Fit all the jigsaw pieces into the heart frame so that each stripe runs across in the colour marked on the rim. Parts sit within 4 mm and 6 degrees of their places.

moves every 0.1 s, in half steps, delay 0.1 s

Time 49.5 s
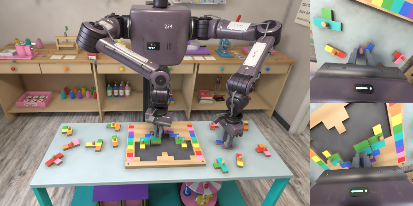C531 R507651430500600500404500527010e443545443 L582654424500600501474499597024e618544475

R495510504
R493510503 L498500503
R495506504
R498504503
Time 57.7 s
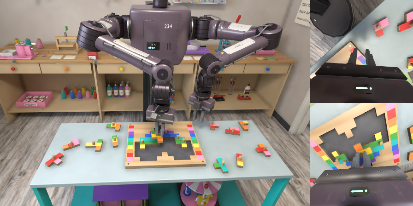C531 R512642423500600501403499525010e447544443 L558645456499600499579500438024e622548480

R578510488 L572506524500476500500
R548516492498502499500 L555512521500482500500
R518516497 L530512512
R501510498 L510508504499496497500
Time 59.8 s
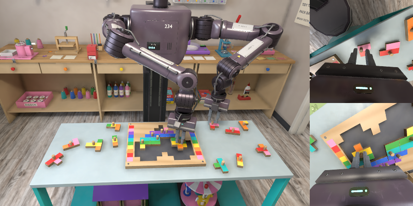C531 R530649420500600500404500528010e467550445 L577652462500600499589499455024e632552499

R498510503 L497510501
R498510503
R500508504
R500506504 L499498502
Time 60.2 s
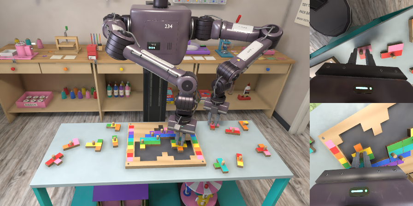C531 R530652420500600500404500528010e467552445 L577655462500600500589500455024e632553498

R498504503
hold
hold
hold
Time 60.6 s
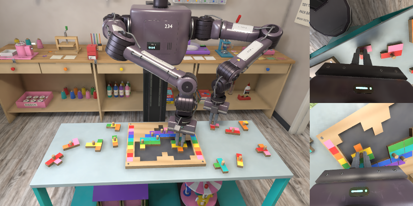C531 R531653420500600500404500528010e468553445 L577655462500600499589500455010e632553498

hold
R496500502500500500510
R496500502500500500507
hold
L497496501
R499498502 L497486501
R499496502 L496472502500504500500e500486500
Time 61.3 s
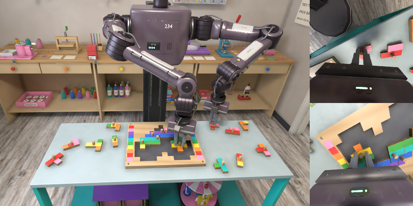C531 R530653420500600500404500528018e467553445 L577654461500600500589500455010e632553498

R499490502 L487454501500516500500
R498480503500500500507 L473442497500532500500
R493468503 L455454493500556500500
R487462506500498500500 L439476488501576498500
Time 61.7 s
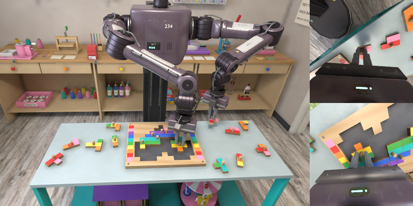C531 R530650420500600500404500528017e467552445 L573644461500600499579500439010e632549497

R466470516500496500500 L431490485501586498500e456484420
R441482527500494500500 L429496486500588500500e453482425
R419492534500492500500 L428498487499588502500e450488433
R408496541500492500500e411484498 L429498489499588502500e443492436
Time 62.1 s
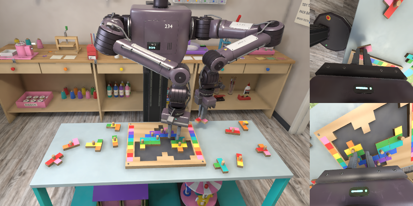C531 R521645424500600500403500524024e458547443 L558642457500600500526500403010e623545482

R403498545500490500500e408484504 L429498489500590500500e440494438
R403500545500490500500e408488511 L430498487500590500500e437492442
R403500545500490500500e409490516 L430500487499588502500e433490448
R403500545502490501500e412490523 L430498487499588502500
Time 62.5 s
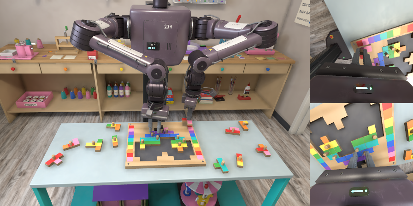C531 R500645433500600499402500517024e437544444 L543642454500600501459500409010e610543468

R403498545502490501500 L430498487499590502500
R404498544500490500500 L430498487500590500500
R404498544500490500500 L430498487498590499500
R404500544502490501500 L430498487499590502500e425484472
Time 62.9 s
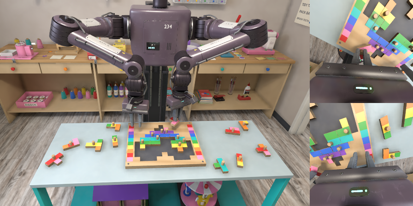C531 R479645443500600499400500510024e417542451 L527642451500600501411500455010e595541458

R403502545502490501500 L433500486499586502500
R407502543500490500500 L441504489499580502500
R422508538500492500500e426522572 L457510494500560500500
R441514529500494500500e446528560 L473514495500538500500
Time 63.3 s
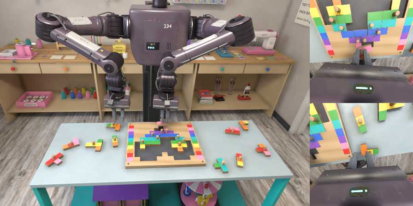C531 R458646452501600500400501502024e396542466 L513643448500600501401500516010e579538453

R468514517 L489514498499518502500
R489508507 L500512500499506502500
hold
R502500501
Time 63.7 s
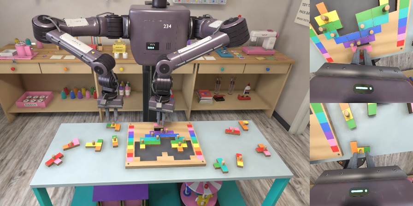C531 R452648455501600500400501500024e389546475 L511646447500600500404500528010e575539452

hold
hold
hold
hold
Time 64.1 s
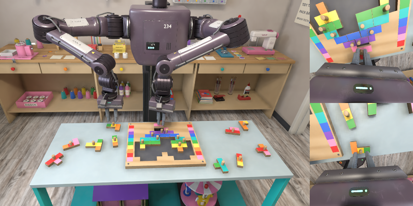C531 R451648455501600500400501500024e388546475 L510646447500600500404500528010e575539452

R504498500 L503500502
R506498502 L506500502
R506498502
L503498502
hold
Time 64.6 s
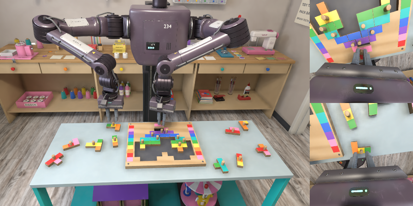C531 R452648455501600500400501500024e389546474 L511646447500600500404500528010e575540452

hold
R501508503 L501508503
R501516503 L502516504
R501522503 L502518504
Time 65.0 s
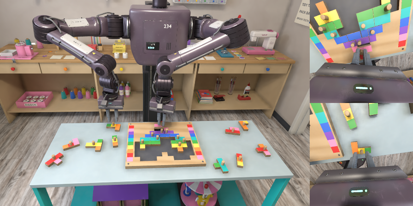C531 R452650455501600500400501500024e389547474 L511648448500600500404500528010e575540452

R502522501499500502476 L501514503
R502518501 L501512503
R502512501 L502510501
L502510501
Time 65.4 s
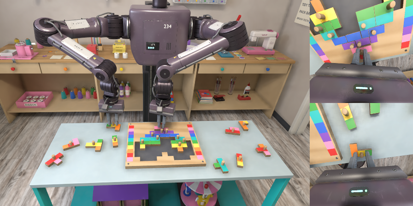C531 R452654454500600500400500500024e390549472 L511651448500600500404500528010e574542452

L501510503
L501508503
L502504501
hold
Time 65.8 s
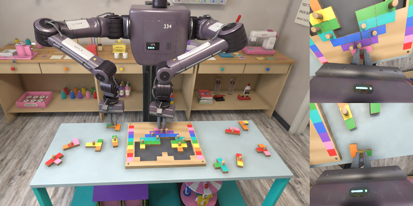C531 R452655454500600500400500500010e390549472 L511653448500600500404500528010e574544451

L502500501500498500500
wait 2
L501498503500500500510
L501498503500500500507
hold
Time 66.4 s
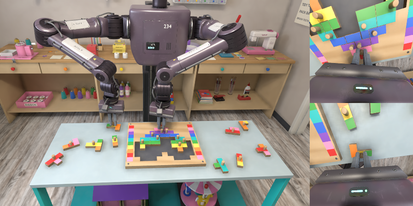C531 R452655454500600499400500500010e390549472 L511653448500600501404500527010e574544451

hold
hold
R501496503 L502498501
R501486503 L503492502
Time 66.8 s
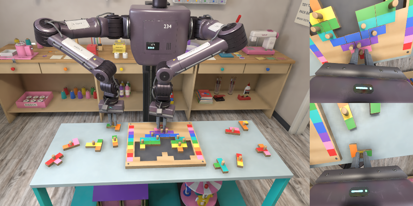C531 R452655455500600499400500500010e390549472 L511653448500600501404500527017e573544451

R506472502 L503482502500500500507
R522452495500508500500 L506470502
R543442484500520500500 L517464503500498500500
R573454475502534501500 L547470508500492500500e544476513
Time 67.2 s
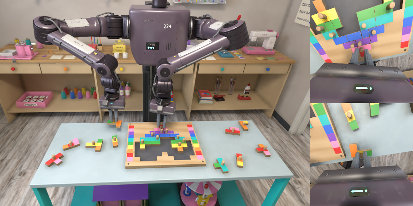C531 R455647454500600499400500505010e391547472 L512648448500600501404500527017e575542452

R598474465502546501500 L578484511500484500500e567480521
R613490460500552500500 L606494515500480500500
R615496459498554499500 L626498518500476500500
R614498461498554499500 L631498521500476500500
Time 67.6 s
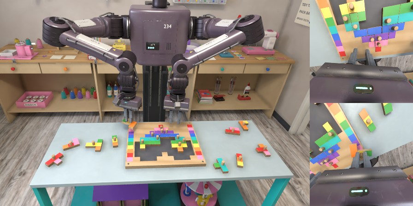C531 R476642445500600500408500539010e407544457 L530645450500600501401500515024e590537457

R614498461500556500500e612502450 L628498522500476500500
R613500460500556500500e617492460 L628500522500474500500e618528598
R611500459498554499500e620484474 L629500520500474500500e613544614
R612498457498554499500e617494484 L632500519501474498500e592534620
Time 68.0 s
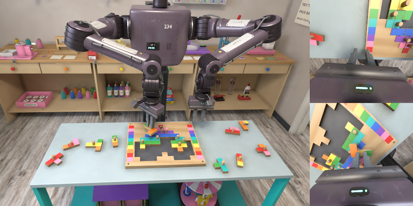C531 R501643436499600501432499573010e431545445 L559645454499600500400499496024e616539475

R612496457498554499500e614514491 L632498519499476497500
R610500461498554499500e615512501 L629498520498476499500
R606500460498554499500e617506512 L625498520500474500500
R594498463498548499500e608514521 L628500519501474498500
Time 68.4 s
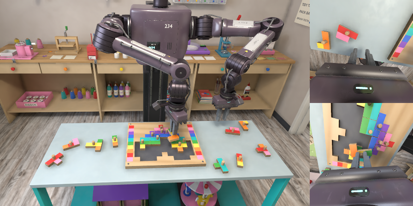C531 R526643427499600500467499594010e457545443 L588645458499600500403499477024e634546504

R581500468498540499500 L624502517501476498500
R551510480498526499500 L605506517501478498500e503520566
R521516489498512499500 L581510513499484497500e500506540
R502516497 L545510507499490497500
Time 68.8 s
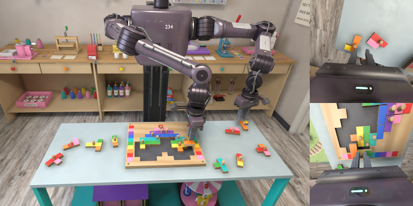C531 R542644421499600500492500600010e477549448 L613647462499600500408499461024e637553525

R497512501 L517508503
R496504500500500500500
R496500502
hold
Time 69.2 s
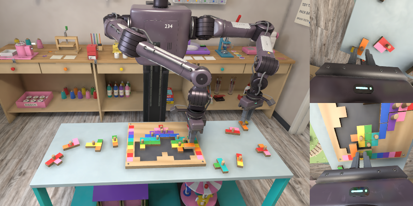C531 R542646420500600500492500600010e478551449 L618648462500600500409500458024e637554528

hold
hold
hold
L496498502
R493498503 L494496501
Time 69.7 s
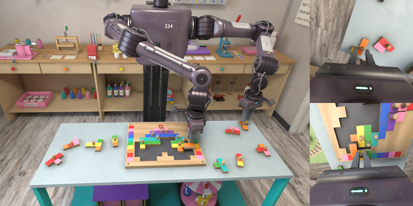C531 R542646420500600500492500600010e478551448 L618648462500600500409500458024e637554528

R492498502 L494496501
hold
hold
hold
R500508504 L499508502
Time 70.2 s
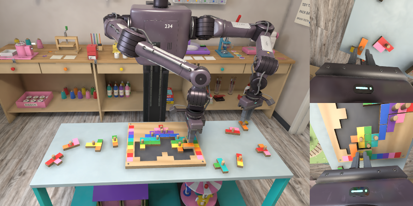C531 R541646420500600500492500600010e478550448 L617648462500600500409500458024e637554528

R500516504500502500500 L499516502
R499518502 L498522503
R497514501 L498522503500500500476
R498510503 L499518502
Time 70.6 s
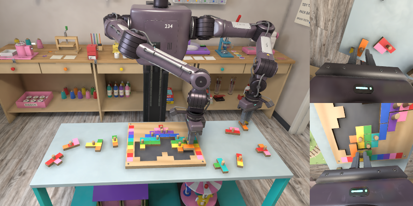C531 R542649421499600500493500600010e479552449 L617652462500600500409500458024e637553527

R498510503 L497512501
R497510505
R497510505
R498506503
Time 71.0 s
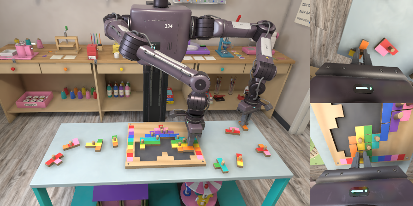C531 R542652421499600500493500600010e479554449 L617654462500600501409500458010e637553525

R498504503
hold
R498500503
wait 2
R498500503500500500510 L499486502
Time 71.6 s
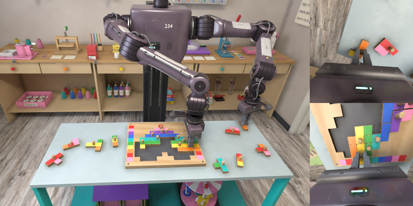C531 R542653421499600500493500600010e479555449 L617654462500600501409500458010e637553525

R498500503500500500507 L494470501
L480452494500494500500
L464442487500486500500
L438454475500476500500
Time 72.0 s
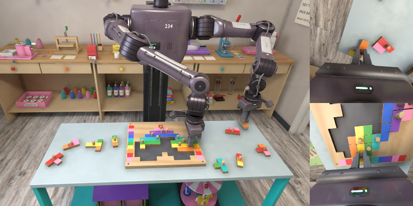C531 R542653421499600500493500600010e479555449 L615649461500600500410500456010e637553526

R497496501e507502504 L414472465500468500500e496484424
R497490501e501496503 L401488461500464500500e491482405
R494480501500498500507e499488502 L399498462502462501500
R487466501500496500500 L401496459500460500500
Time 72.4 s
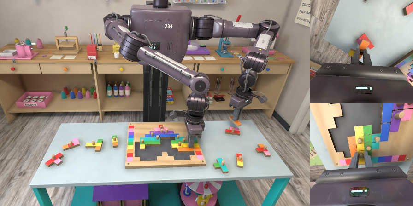C531 R542653421499600500493500600017e479554449 L599642454500600500422500438010e636550512

R470458502500492500500 L400498460500460500500
R437468503500482500500 L401498459499460502500
R406482502501470498500 L400498460499462502500
R387492500501464498500 L400498460500462500500e438494407
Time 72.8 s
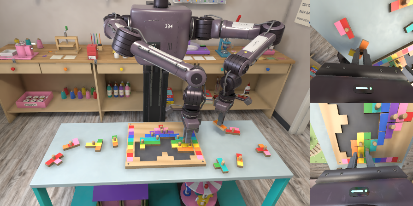C531 R535646421499600500485500599024e471549446 L577642445500600500443500418010e628547490

R377498500500460500500 L399498458498460499500
R374500501500458500500 L401498459498460499500
R375500504500460500500e395474509 L401498462500462500500
R376498502500460500500e404472517 L402498460499462502500e414498434
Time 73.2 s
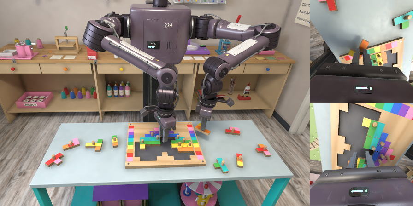C531 R509645421500600500457500590024e446543443 L555642435500600500470500405010e614547471

R374498501500460500500e407474524 L401498462499462502500e405484440
R374498501500460500500 L401496459500462500500e398476445
R374498501500460500500 L401498459500460500500e401490454
R376498502500460500500e410506542 L403498458498462499500
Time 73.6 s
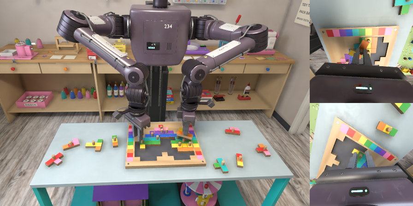C531 R481645421500600500432500573024e424537449 L533642426500600501498501400010e594545457

R377498503499458502500e403526550 L404500461497462501500e398510474
R376502502499458502500e411528555 L406500462499462502500e394504481
R381504501502460501500e424524556 L414502465500466500500
R397508502502466501500e444522548 L438508475500476500500
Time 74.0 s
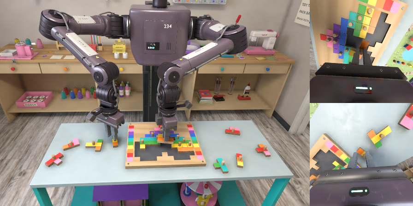C531 R454645421500600499413501549024e402539461 L512642417500600500528500404010e572545451

R423512501499474502500e460526537 L462516485497484501500
R458510502499484502500 L488514493
R486506500 L500510500
R499502502 L504504500
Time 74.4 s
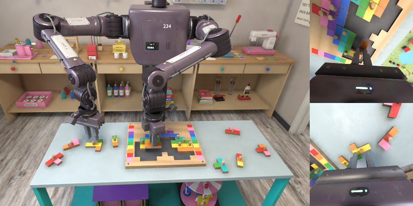C531 R436648421500600500405500530024e393544470 L501645413500600500540500408010e560549450

hold
hold
hold
hold
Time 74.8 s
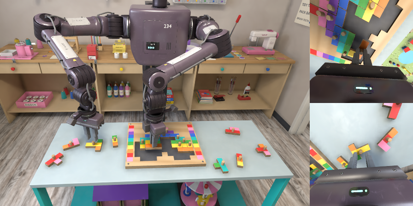C531 R436648420500600500405500530024e393544470 L502646412500600499540500408010e560549450

R503498502
R506498502 L505498503
R508498503 L507498504
hold
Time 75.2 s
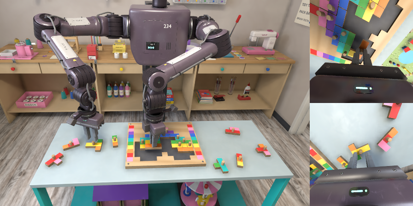C531 R436648421500600500405500530024e393544470 L502646412500600499540499408010e560549450

hold
L502500501
R502506501 L502508501
R503516499 L502518504
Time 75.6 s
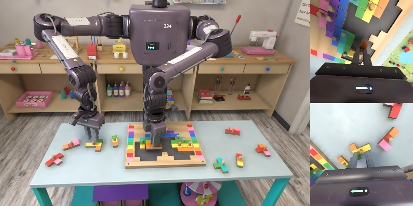C531 R437648421500600500405500530024e393544469 L502646412500600499540499408010e561549450

R503522499500498500500 L502518504
R502522501500498500476 L501514503
R501518503 L501510503
R501510503 L501510503500498500500
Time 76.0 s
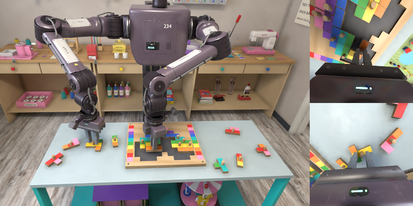C531 R437653420500600500404500529024e394546468 L502650412500600499540500408010e560551450

R501504503 L501510503
L501510503
L501508503
hold
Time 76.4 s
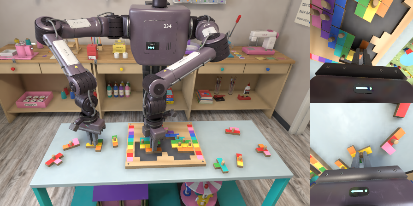C531 R437655420500600500404500529010e394547468 L502652413500600500541500409010e559553450

L502500501
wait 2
L502500501500500500510
R502496501 L502498501500500500507
R503486502 L502498504
R508470503
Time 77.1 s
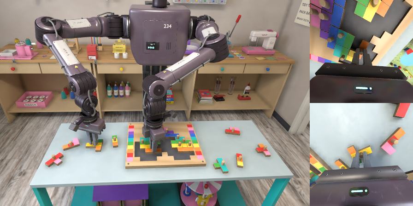C531 R437654420500600500404500529010e394547468 L502653412500600500541500409010e559554450

R519452503
R537440502
R552454500 L502490501
R562474499 L503482502500500500507
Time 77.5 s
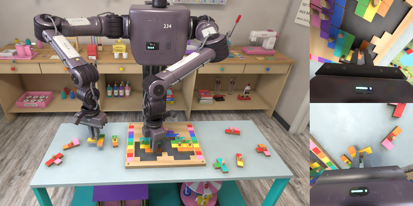C531 R441645420500600500404500529010e394543468 L502653413500600500541500409017e559553450

R568490500e541492462 L506470502
R567496502 L513462501
R567498502 L538470500500496500500
R567498502 L566484497500492500500
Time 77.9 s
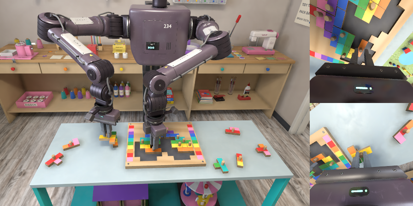C531 R455642420500600500404500529010e402542461 L503647412500600500541500409024e561550450

R567498499 L591492494499488502500e571486507
R567498499500498500500 L605496491499486502500
R567498502 L610500491500486500500
R566498501 L611500492501488498500
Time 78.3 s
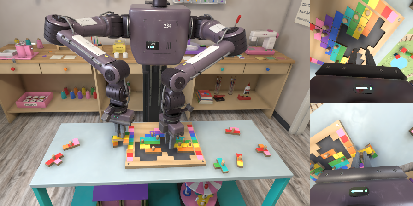C531 R469642420500600500404500529010e412542454 L521645410500600499548499412024e577547452

R564498500 L611498492500488500500
R564498500 L611498492500486500500
R566498501 L611498492500486500500e558494527
R566498501498498499500 L610498491500486500500e553492529
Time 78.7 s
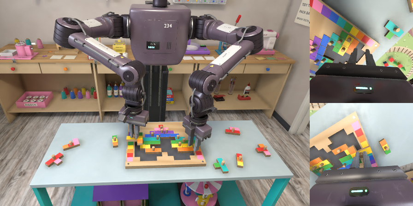C531 R483642419500600500404500528010e422543448 L545645408500600499557500418024e594547457

R566498501e563502483 L610498491500486500500e542498527
R564500500 L610500491501486498500e542504527
R561500501 L608498490500486500500e534502524
R556504502 L604504492500488500500e529502521
